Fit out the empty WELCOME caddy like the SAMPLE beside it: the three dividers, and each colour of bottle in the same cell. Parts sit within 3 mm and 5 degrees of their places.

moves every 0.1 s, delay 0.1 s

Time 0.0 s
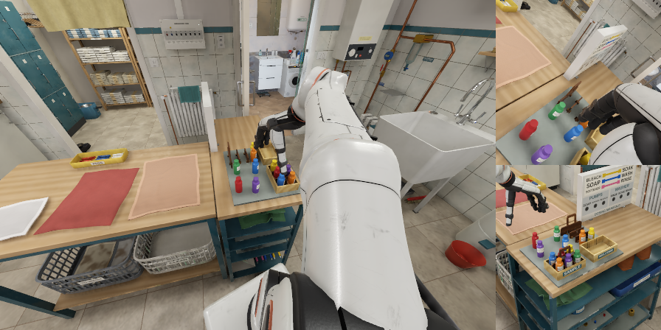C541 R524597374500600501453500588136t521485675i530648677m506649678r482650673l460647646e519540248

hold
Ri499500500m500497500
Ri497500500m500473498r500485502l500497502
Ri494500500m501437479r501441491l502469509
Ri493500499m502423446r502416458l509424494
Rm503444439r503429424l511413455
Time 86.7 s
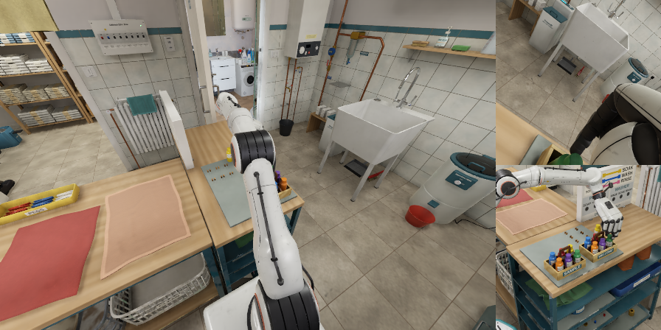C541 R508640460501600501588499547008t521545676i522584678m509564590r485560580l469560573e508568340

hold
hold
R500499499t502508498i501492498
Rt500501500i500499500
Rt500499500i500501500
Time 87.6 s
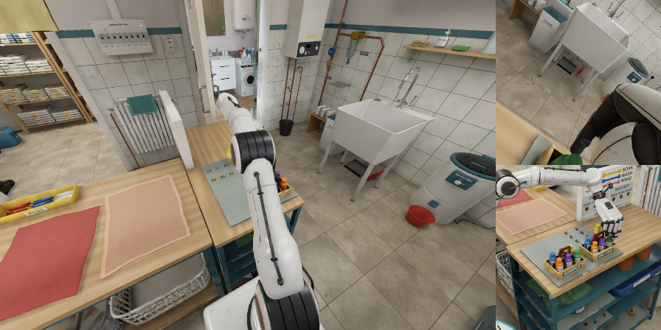C541 R508641460501600501588499547012t521542677i522586679m509564590r485560580l469560573e508568340

R493476497500497500500t500493500i499511500m500499505r500497509l500498504
R474477493500491500500t500496500i499509500m499498511l501497508
R454487488499485501500i500503500m499501507r500499505l501499504
R445498485499483501500m500500504r500500503
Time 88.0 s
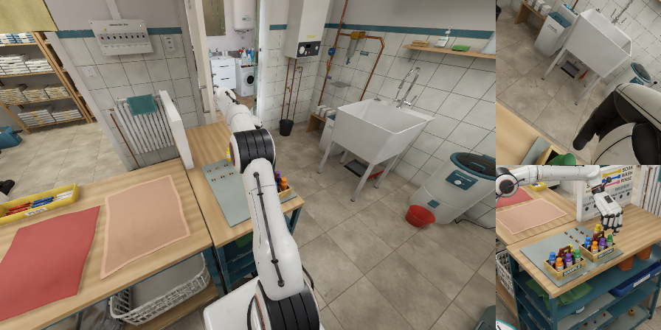C541 R500633458501600501583499555023t521536677i521598678m509562598r486557588l469557579e505564336

R447504485500483500500m500500503r500500503l500500502
R460506488500486500500m500500503
R474504492500491501500m500500503r500500503l500500502
R487502496500496502500m500500503r500500503l501500502
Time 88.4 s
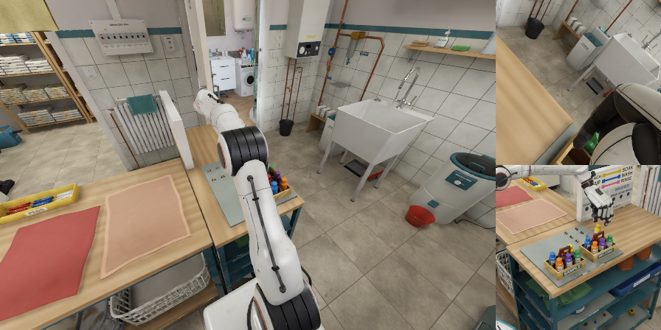C541 R480634453501600500569499573022t521536677i522597678m509562602r486557591l469556581e501561331

Rm500500503l501500502
Rm500500503l501500502
Rl501499502
R501500499t500503500i499497500
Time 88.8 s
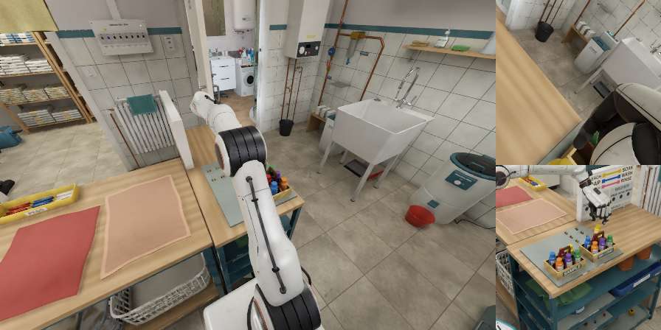C541 R477635452500600500567500574022t521536677i522597678m509562605r486557594l470556583e501560330

R500506499500499500500t500506500i499495500
R499513498i500495500
R499515498t500505500i500494500
R500512499t500505500i501494500
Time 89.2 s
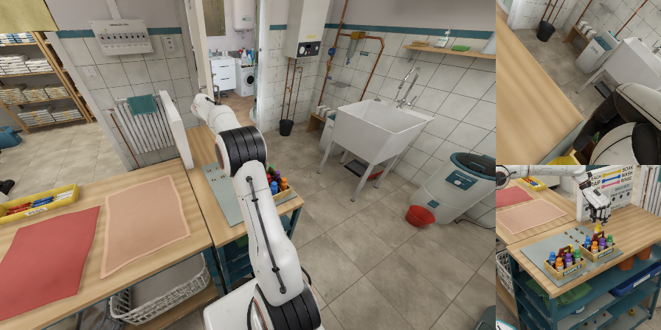C541 R477638452500600500567500575015t521541677i521594678m509562605r486557594l470555585e501561331

R501508499i500494500
R501504499t500505500i501494500
Rt500505500i501494500
Rt500503499i500496499
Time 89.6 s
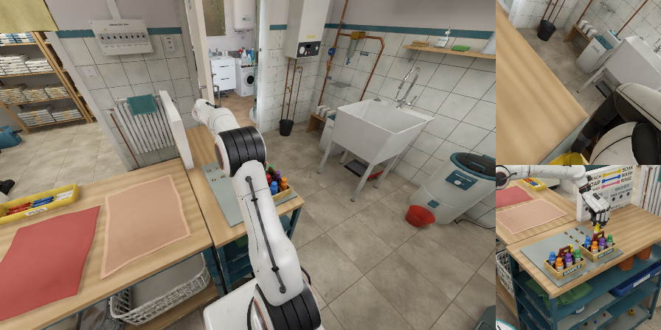C541 R477642452500600500566500575008t521545677i522587679m509562605r486557594l470555585e501561331

Rt501508497i501491497m500500497r500500497l500500498
R500500499t501513496i502486495m500499495r500500496l501500496
Rt501515495i502485495r500500496
R500498499t501516495m500500495r500500496l501501496
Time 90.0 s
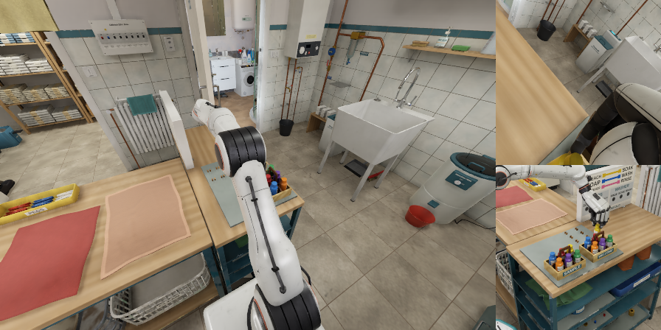C541 R477642452500600500566500575006t522546677i522585678m509562603r486557592l470555583e501561331

R501490499m500500495r500500496l501501496
R502479500r500501496
R508464500500498500500t501515496m500500496r500501496l500501497
R516456501500496500500m500500496r500501496l500501497
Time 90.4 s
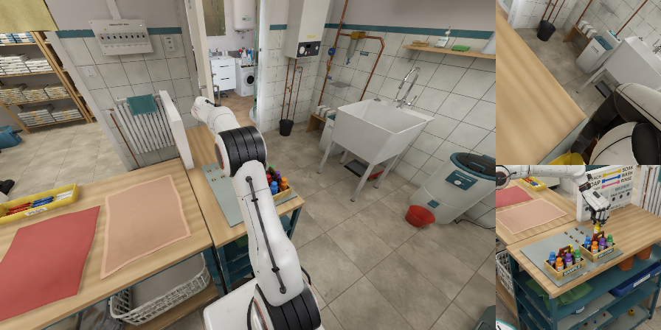C541 R477638452500600500567500575005t521547676i522585678m509562597r486557587l470556578e501560330

R529463502500492500500
R538479502500490501500m500500496r500501496l500501497
R536496502500491501500
R526506501500493500500m500501497r499501497l500501498
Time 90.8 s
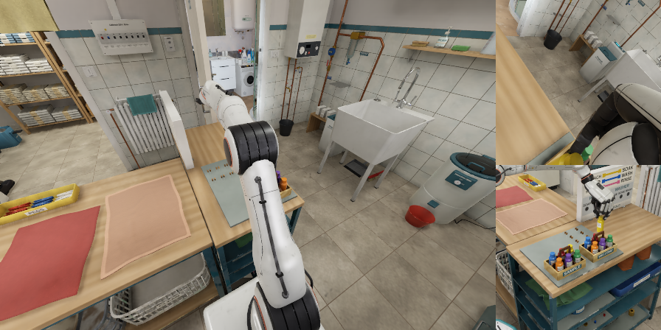C541 R488624453500600500558500581005t521547676i522585678m510562593r486558583l470558575e508555326

R512509500m500502498r499502498l500501499
R504504500
hold
hold
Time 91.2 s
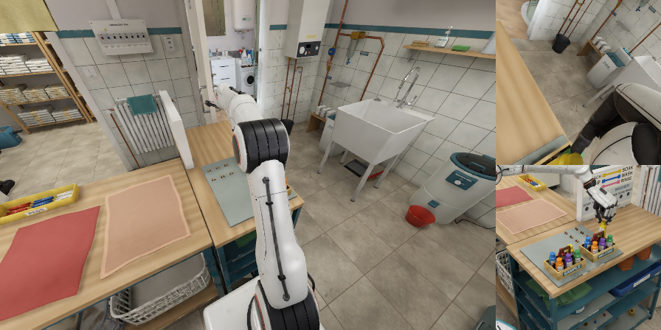C541 R495627454500600499553500585006t521547676i522585678m510564590r486560580l469559572e511553325

hold
R500507499501500499500
R501516499
R501523499500500499500
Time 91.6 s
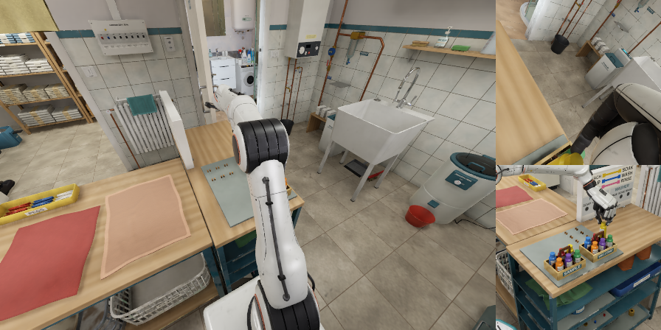C541 R495629454501600500553499585007t521547676i522585678m510564590r486560580l469559572e511553325

R501523499
R500520499
R500514499
R500508499
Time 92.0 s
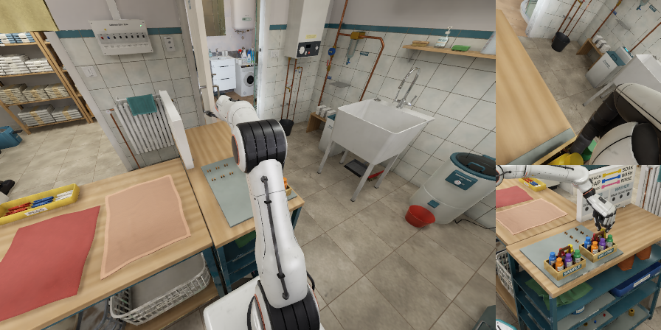C541 R495639454502600500553499585007t521547676i522585678m510564590r486560580l469559572e511554326

R501505498
hold
hold
hold
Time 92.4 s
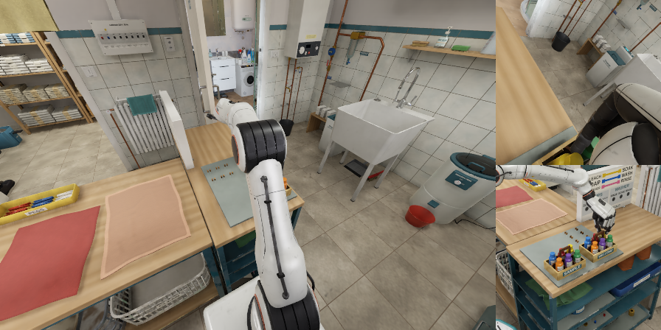C541 R496641454502600500553499585006t521547676i522585678m510564590r486560580l469559572e510554326

R500500500t502512497i502489497r500501499
R500501499t501504499i501496499r500501500
Rt500499500i500501500r500499500
R500500499t500498500r500499500
Rt500498500i500501500
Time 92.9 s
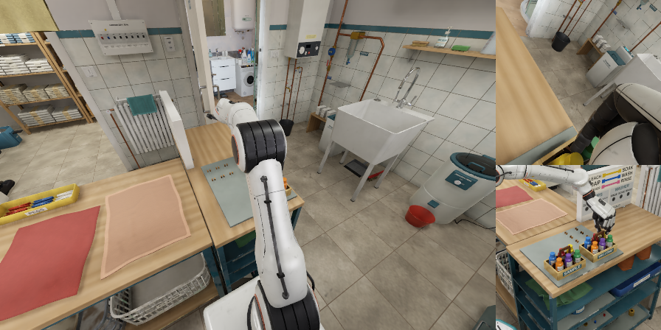C541 R495641454502600500553499585008t521546676i522587678m510564590r486560580l469559572e510554327

R500498499t500498500i500502500
R501488499t500494500i499506500m500499502r500500502l500499502
R502476497t500491500i499510499m499501505r500497504
R506463488t500493500i499508500m499498509r500498508l501497507
